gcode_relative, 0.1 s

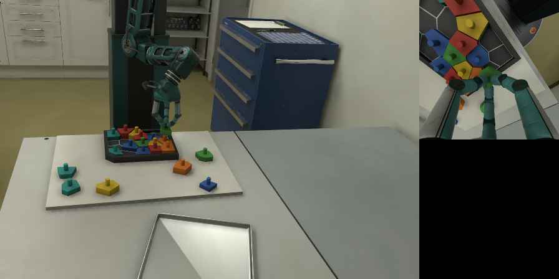R 263 18 99, 1 0 -100, -22 98 -1, 7, tips 0 -12 152, 10 6 152, -11 6 151. Base. Camera 1451 -353 691, -81 37 -46, 37 92 10

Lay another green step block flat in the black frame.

G91 G1 X0.3 Y0.1 Z-2.5 A0.1 B0.5 C0.1 S0.0
